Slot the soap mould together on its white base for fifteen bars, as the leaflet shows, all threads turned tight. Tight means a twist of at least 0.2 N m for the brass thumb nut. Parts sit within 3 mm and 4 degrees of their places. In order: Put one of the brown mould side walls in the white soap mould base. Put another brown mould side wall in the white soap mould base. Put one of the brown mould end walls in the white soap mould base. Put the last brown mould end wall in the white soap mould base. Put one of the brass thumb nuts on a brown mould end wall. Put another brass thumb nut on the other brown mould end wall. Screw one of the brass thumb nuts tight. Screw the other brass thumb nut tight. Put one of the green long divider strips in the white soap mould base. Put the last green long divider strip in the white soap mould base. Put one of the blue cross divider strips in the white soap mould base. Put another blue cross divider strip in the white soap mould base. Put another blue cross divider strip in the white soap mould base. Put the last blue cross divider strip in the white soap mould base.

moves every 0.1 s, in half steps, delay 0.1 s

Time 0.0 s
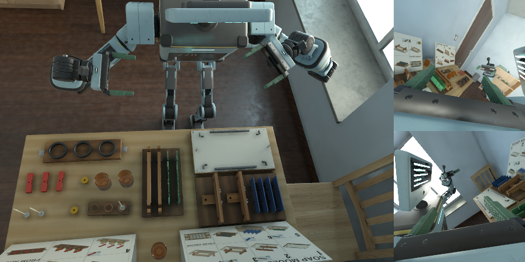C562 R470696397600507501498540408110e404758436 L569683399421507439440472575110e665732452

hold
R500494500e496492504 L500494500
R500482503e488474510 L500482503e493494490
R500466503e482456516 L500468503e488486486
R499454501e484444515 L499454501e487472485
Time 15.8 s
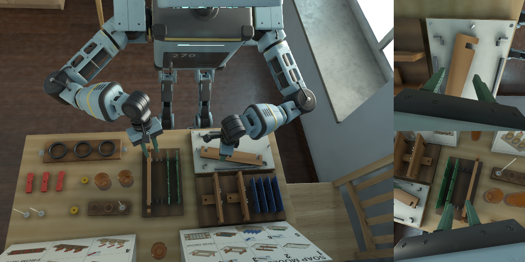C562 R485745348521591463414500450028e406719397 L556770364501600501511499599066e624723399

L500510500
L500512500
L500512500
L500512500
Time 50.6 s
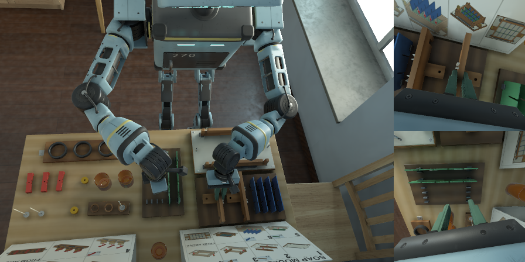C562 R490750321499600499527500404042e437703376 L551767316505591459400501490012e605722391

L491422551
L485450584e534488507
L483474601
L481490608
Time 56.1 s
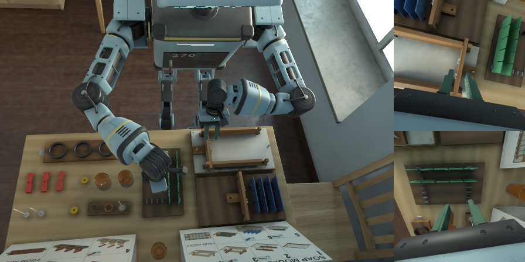C562 R490751321499600499527500404042e437703376 L544754371504592461400500491028e617712392

L554496422507500501500
L554504419507500501500
L553502416507500501500
L553506416510500501500
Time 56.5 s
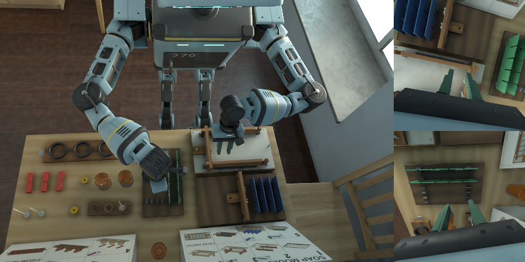C562 R490750321499600499527499404042e437703376 L555753354503595467400500490028e626708395

L552506417510500501500
L552506417507500501500
L551510419507500501500
L548518422507500501500
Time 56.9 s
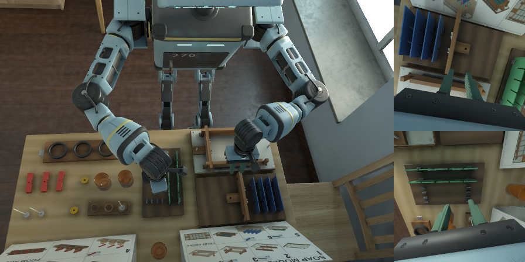C562 R490750321499600499527499404042e437703376 L567754335503597475400500490028e627707396

L543526430506500500500
L531534449504500501500
L514534470503500500500
L505522486
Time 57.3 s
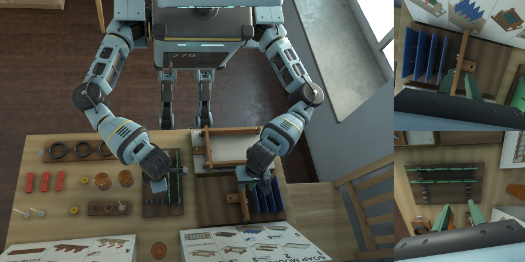C562 R490751321499600499527500404042e437703376 L575760322501598480400499490028e623708394

hold
hold
hold
L500512500
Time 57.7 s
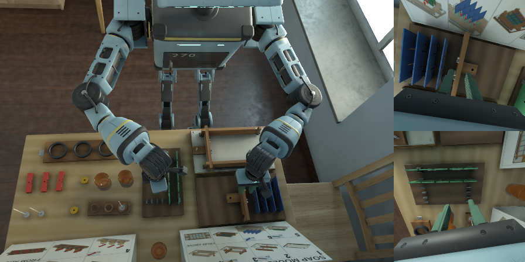C562 R490750321499600499527499404042e437703376 L575762321502598480400500490028e622709393

L500524497
L500534494
L501536493501498499500
L501536493
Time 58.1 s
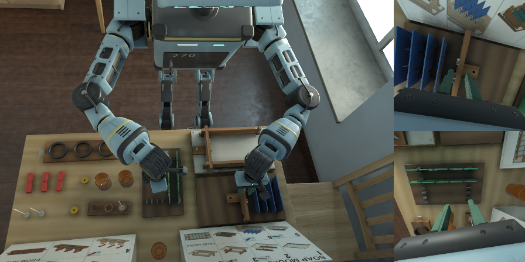C562 R490750321499600499527500404042e437703376 L575768320502598480400500490028e621711393

L500528494500500500500
L500520497
L501512499
hold
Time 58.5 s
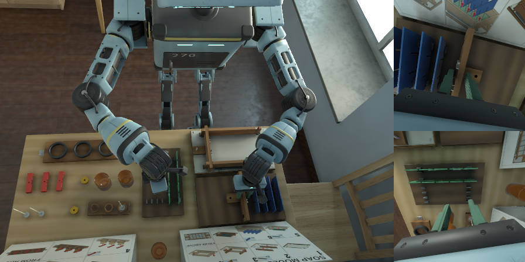C562 R490751321499600499527500404042e437703376 L576773319503598480401501490028e619713393

hold
L500500500500500500472
hold
hold
hold
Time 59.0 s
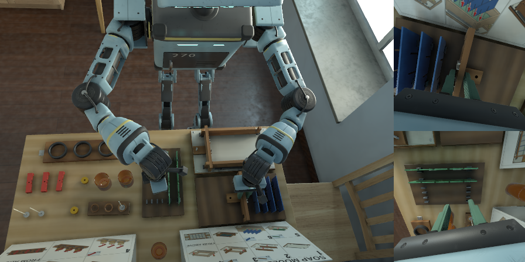C562 R490750321499600499527500404042e437703376 L576774319503598480401501490014e619714393

hold
hold
L500480500
L500456500
L501430501500502500500
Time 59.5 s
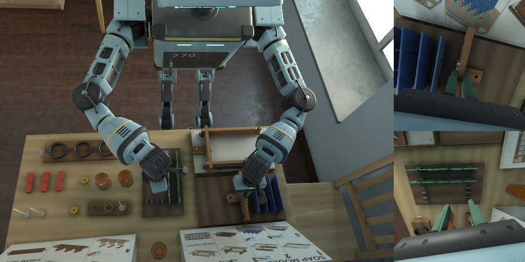C562 R490751321499600499527500404042e437703376 L576772319503598480401501490012e619713393

L500420506500508500500
L502438510500520500500
L505466513500530500500
L505482515500536500500
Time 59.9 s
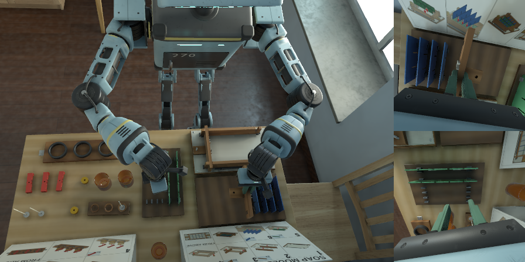C562 R490750321499600499527499404042e437703376 L576758320501598480400501497012e622707393

L505484515500538500500
L505486518500538500500
L505488521500538500500
L507492522500538500500
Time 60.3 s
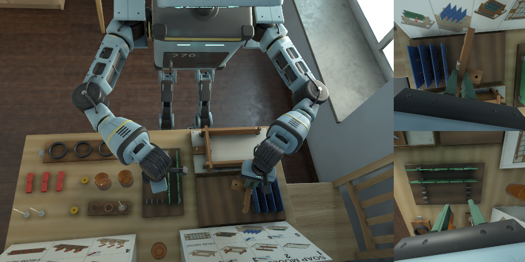C562 R490751321499600499527500404042e437703376 L577754324496598480403501525012e627705395

L509494522500536500500e526492516
L508494524501536501500
L508494524501538501500
L508496524500538500500
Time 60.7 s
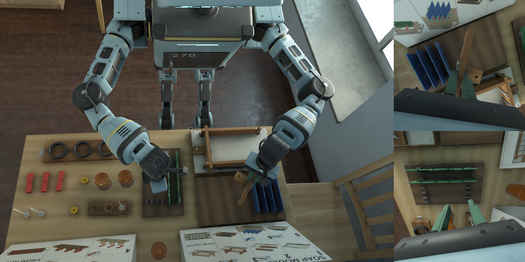C562 R490750321499600499527499404042e437703376 L579752329490598482414501551012e632704399

L508496524500538500500
L508498524500536500500
L507500525500536500500
L509500525500538500500
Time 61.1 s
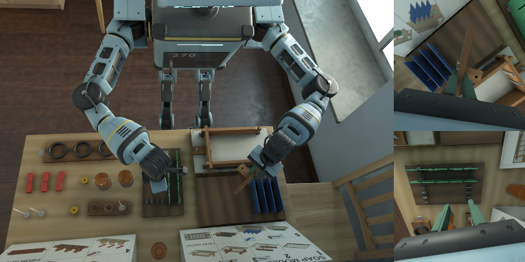C562 R490751321499600499527500404042e437703376 L580752334485598486432500574012e637704402

L508498524500538500500
L508498524500536500500
L509498525501536501500
L509500525501538501500
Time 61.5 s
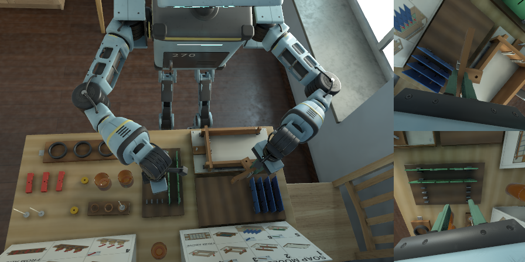C562 R490751321499600499527500404042e437703376 L582752340482598490456501590012e640704405

L509500525500538500500
L509500525500538500500
L509500525500536500500
L509500525501536499500
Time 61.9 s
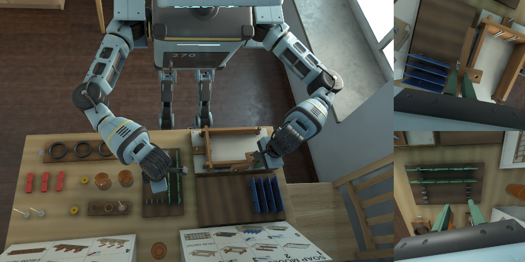C562 R490751321499600499527500404042e437703376 L584752345479598496483500599012e643705408

L509500525501538499500
L511500524500538500500
L511500524500538500500
L509500525500536500500
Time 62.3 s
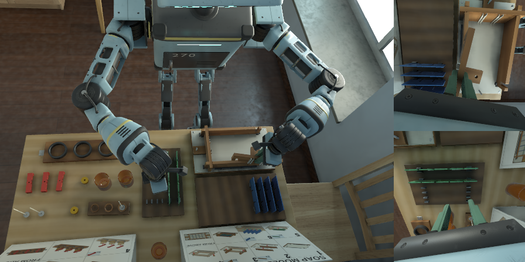C562 R490751321499600499527500404042e437703376 L586752350480598503512500599012e645705410

L509500525500536500500
L511500524503538500500
L511498524503538500500e507492507
L509500525500538500500e509490508
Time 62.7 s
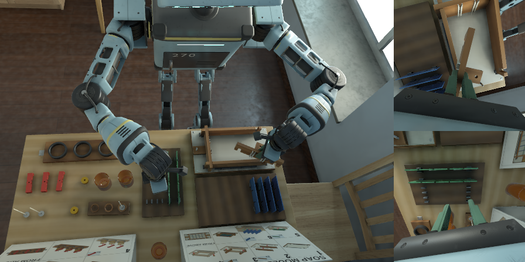C562 R490750321499600499527500404042e437703376 L589752356481598509540500592012e647705411

L509500525500538500500
L511500524500536500500
L512500525500536500500
L512502525501536499500
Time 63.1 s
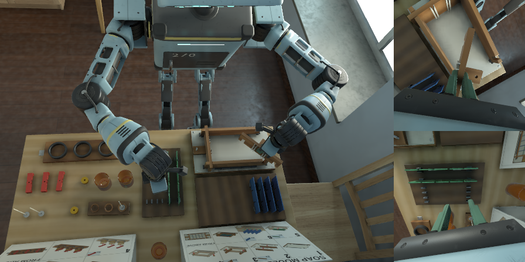C562 R490751321499600499527500404042e437703376 L591752361484598514564500577012e649704413

L511502524501536499500
L511502524500538500500
L511504524500538500500
L511504524500538500500
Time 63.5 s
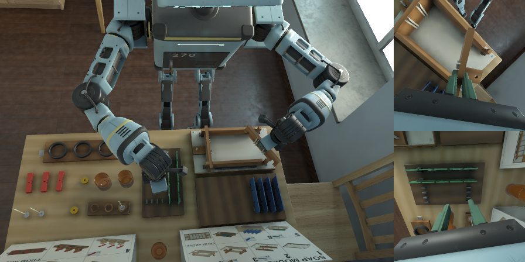C562 R490751321499600499527500404042e437703376 L593752367489598518583499556012e650704415

L512506522500538500500
L511508521501536499500
L511510521501536499500
L508514518500532500500
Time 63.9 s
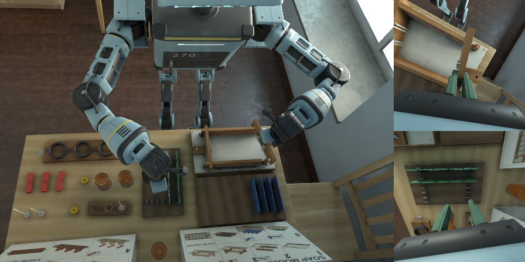C562 R490751321499600499527500404042e437703376 L596754372495598520595499530012e651704417

L506516514500526500500
L505512507500516500500
hold
hold
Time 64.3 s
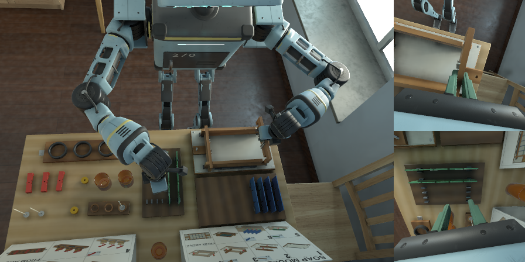C562 R490751321499600499527500404042e437703376 L598757375499598521599499511012e652705418

hold
L500500500
L499504499
L499508499499502499500
L499512499
L500512500
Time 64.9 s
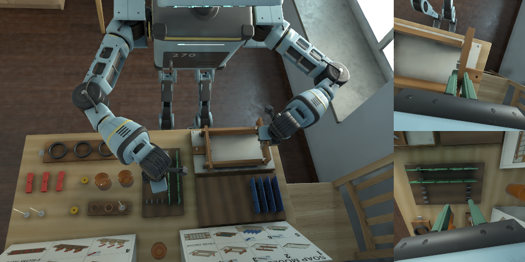C562 R490751321499600499527500404042e437703376 L597758374499598521600499510012e652706418

L500510500
L500510500
L499512501
L499512501
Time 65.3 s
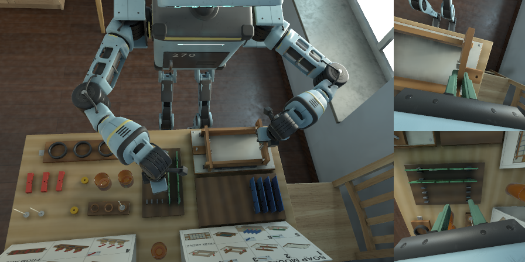C562 R490750321499600499527500404042e437703376 L597760374499598521600499510012e652707418

L500510500
L501510499
L500510500
L500510500
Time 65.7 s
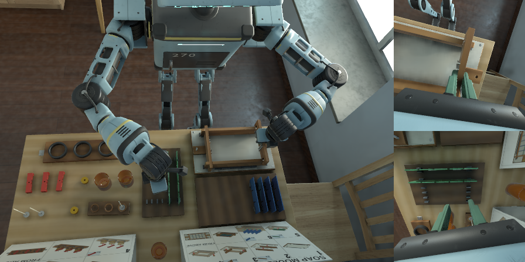C562 R490751321499600499527500404042e437703376 L597763374499598521600499509012e652708418

L500510500
L500510500
L500510500
L500512500
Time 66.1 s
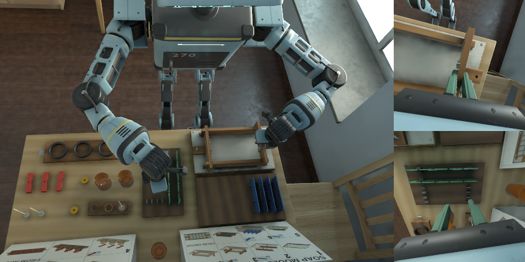C562 R490751321499600499527500404042e437703376 L597765374499598521600499509012e652709418

L500512500
L500510500
L500510500e503494500
L500512500e501500501
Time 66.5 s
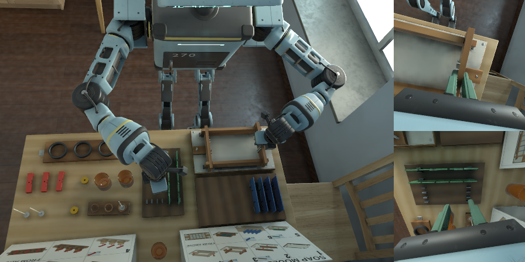C562 R490751321499600499527500404042e437703376 L597768374499598521600499510012e651710418

L500510500e500502500
L500510500
L500510500
L500508500
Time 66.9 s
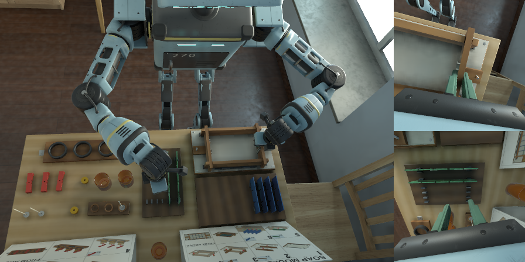C562 R490751321499600499527500404042e437703376 L597770374499598521600499510012e651710418

L500504500
hold
L500500500
hold
L500500500499500501516
hold
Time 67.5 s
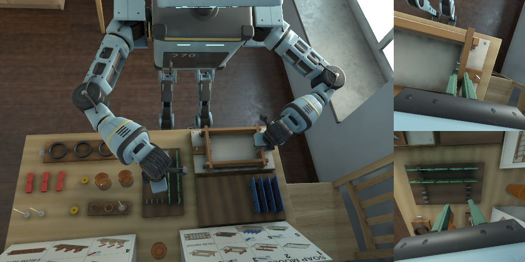C562 R490750321499600499527500404042e437703376 L597771374499598521600499510012e651710418

L500500500500500500500
hold
hold
hold
R490484499 L501478496
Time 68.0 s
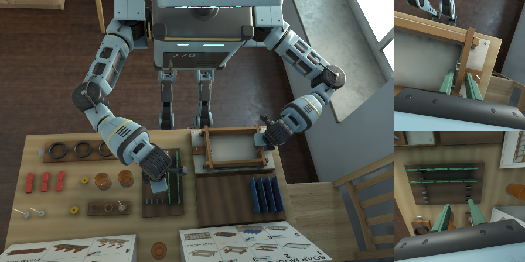C562 R490751321499600499527500404042e437703376 L597771374499598521600499510028e651710418

R474470498 L501452490500498500500
R447470495 L499432486500494500500
R423482492 L498422482499486499500
R409490489 L494422480497476500500
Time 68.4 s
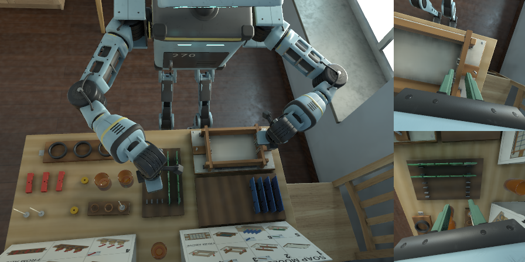C562 R484746320499600499527499404042e433701377 L597762373498598520599499512028e651707417

R406496489 L482432481497468500514
R409500489 L463452482496466499500
R413500491 L441468481496464499500
R430500493 L430484481496464499500
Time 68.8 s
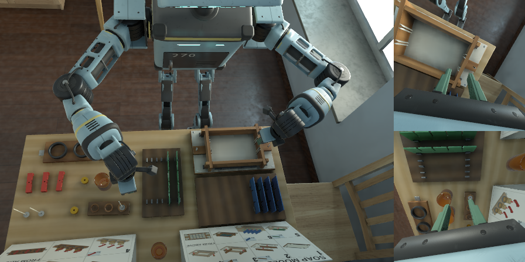C562 R464744318499600499527500404042e422700382 L593748368495598517594499533042e650702414

R450500495 L427494482496464499500
R476500497 L427498482496464499500e462492462
R493500499499500501500 L427500484497464497500e459492462
L427500484497464497500e453500462
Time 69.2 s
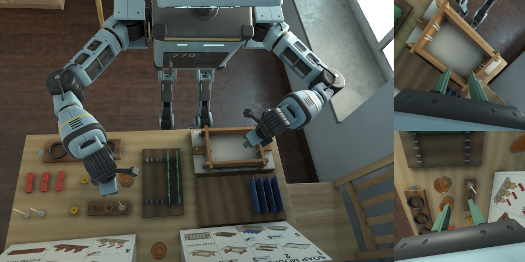C562 R453745317499600500527500404042e417700384 L577746364492599512582499557042e642701405

L427500484497464497500
L427500484496464496500
L427502484496464496500
L429500483497464497500
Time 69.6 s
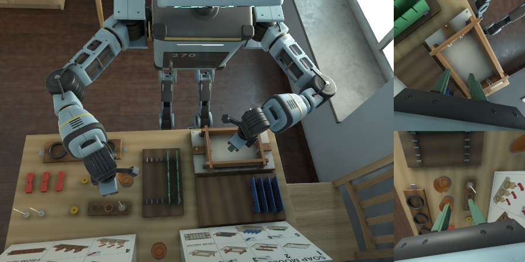C562 R453745317499600499527499404042e417700385 L561746361493599508563499578042e630701397

L427500484497464497500
L429500486497464497500
L429500486498464496500
L429500486498464496500
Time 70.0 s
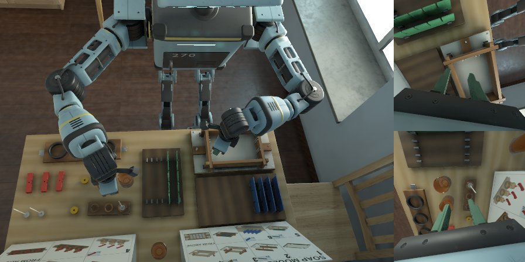C562 R453745317499600499527499404042e417700385 L545746357494600504539499592042e617701390

L427500484498464496500
L427500484498466496500
L429500486498466496500
L429500486498464496500
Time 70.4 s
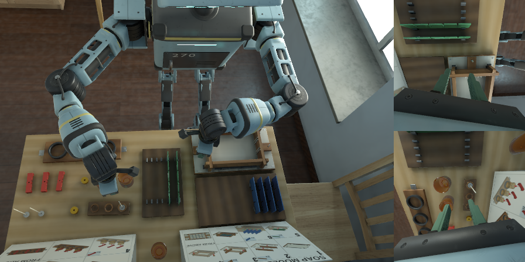C562 R453744317499600499527499404042e417700385 L530746354497600502513499599042e601700385

L430500487498464496500
L437500488500470497500
L452500491500478497500
L473500494499488499500
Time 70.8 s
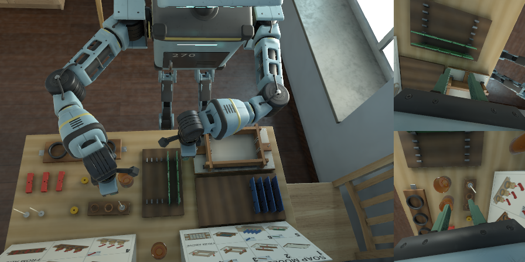C562 R453745317499600499527499404042e417700385 L515746351500600501487499599042e584698384

hold
hold
hold
hold
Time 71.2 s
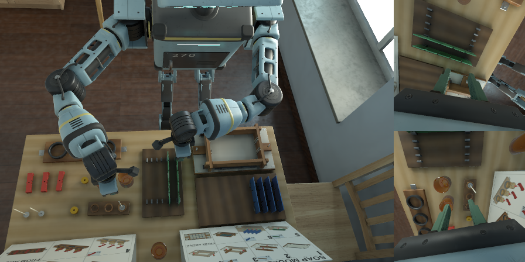C562 R453744317499600499527499404042e417700385 L511746350501600501482499598042e580698384

B500498500
B500495500
B501491500
L497500500 B502488500
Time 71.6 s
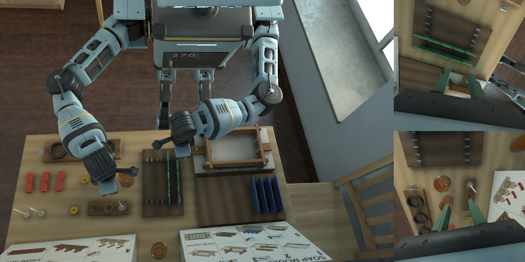C562 R452744317499600499527499404042e416700384 L511746350501600501482500598042e579698384

B502485500
B502481500
B502478500
B502475500
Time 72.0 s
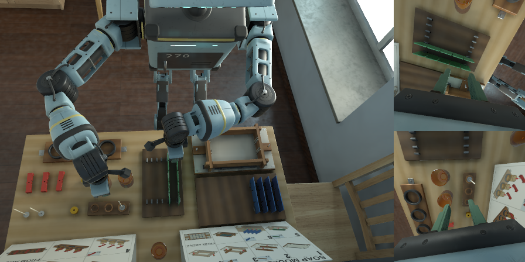C562 R446744316499600499527499404042e410700383 L504746349501600501482500598042e572698383

B502473500
B503470500
B503468500
B503466499
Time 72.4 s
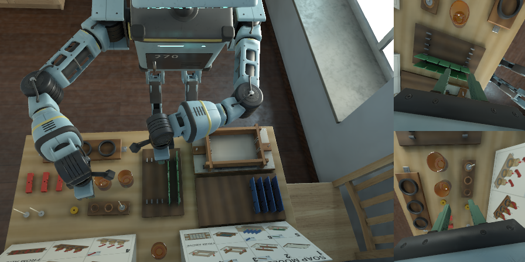C562 R434744314499600499527499404042e398700381 L492746347501600501482500598042e561698380

B504465499
B504464500
B504463500
B504462500
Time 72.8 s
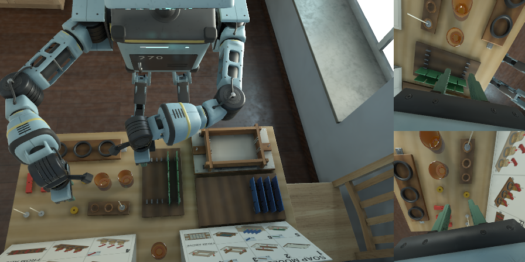C562 R418744311499600499527499404042e383700378 L477746344501600501482500598042e546698377

B504461500
B504461500
B503461500
B503462500
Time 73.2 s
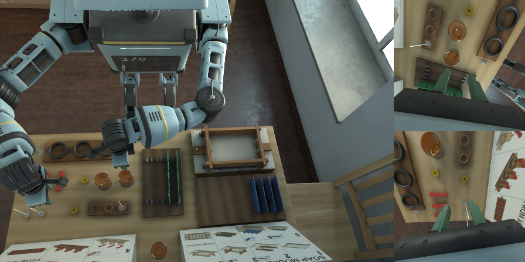C562 R401745307499600499527499404042e366700375 L460746340501600501482500598042e529698374

B504464500
B504465499
B503466499
B503468500
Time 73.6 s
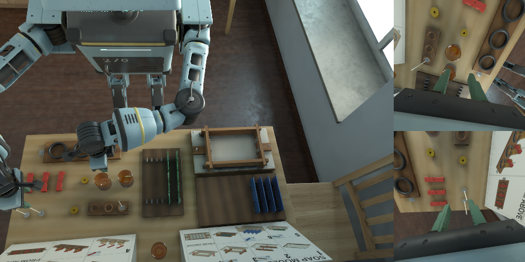C562 R385745304499600499527499404042e350700372 L444746337501600501482500598042e513698371

B503470500
B503473500
B503476500
B502478500
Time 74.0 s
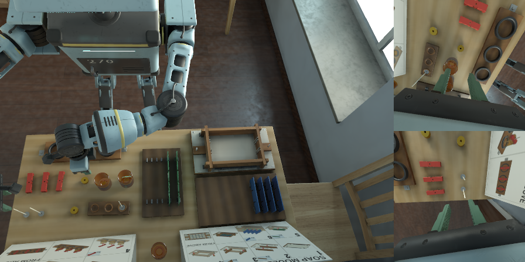C562 R372745302499600499527499404042e337700369 L431746335501600501483500598042e499698368

B502481500
B501484500
B501488500
B501491500
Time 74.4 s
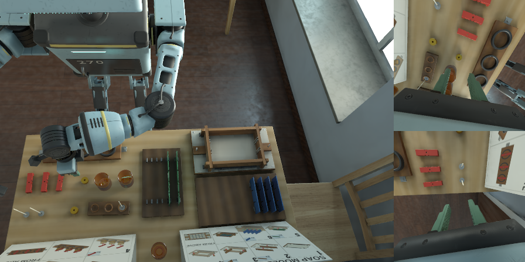C562 R363745300499600499527499404042e328700368 L422746333501600501483500598042e491698367

B501495500
hold
hold
L503502500
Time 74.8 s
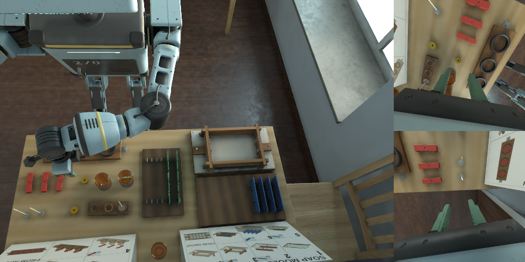C562 R361745300499600499527499404042e326700367 L420746333501600501483500598042e489698366

L506518500
L507538498
L508558500
L508572500500498500500
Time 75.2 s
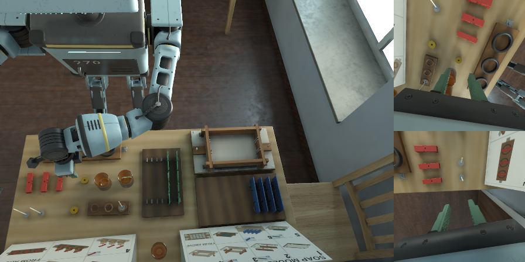C562 R361744300499600499527499404042e326700367 L421750333501600501483500598042e490700366

L506580500
L503576500
L500562500499500499500
L500544500
